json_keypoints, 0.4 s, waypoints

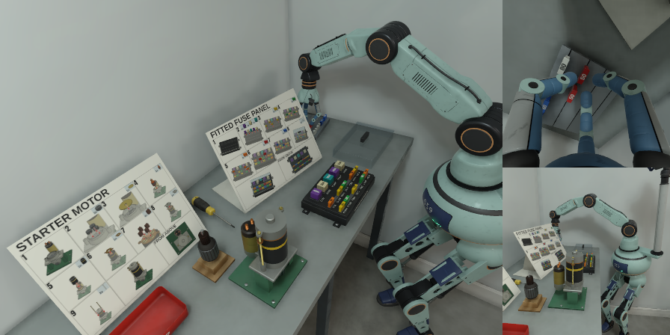R 343 -500 73, 9 13 -99, 79 -62 -1, 24, tips 0 -23 146, 16 9 146, -17 10 147. Base. Camera 687 688 774, -5 -80 -60, -99 14 -10
{"arm": {"points": [332.3, -515.5, 191.3, 325.6, -486.3, 73.0, 360.5, -513.7, 72.6], "thumb": [0.0, -22.8, 146.0], "index": [15.9, 9.3, 146.3], "middle": [-16.6, 9.8, 146.6]}, "base": [0.0, 0.0, 0.000]}

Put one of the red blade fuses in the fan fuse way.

{"arm": {"points": [334.0, -515.7, 160.3, 327.2, -486.5, 42.0, 362.4, -514.1, 41.6], "index": [16.7, 10.0, 146.2], "middle": [-17.1, 9.3, 146.4]}, "base": [0.1, 0.1, 0.000]}
